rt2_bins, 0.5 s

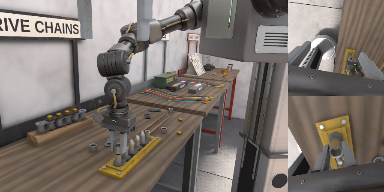R 472 70 78, 0 0 -100, 83 -55 0, 27. L 481 380 448, -1 0 -100, 77 -64 0, 110. Base. Camera 470 760 440, -11 -96 -25, -99 11 3

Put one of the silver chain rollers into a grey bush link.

0 128 128 120 128 128 128 254 128 128 128 128 128 128 0 128 128 128
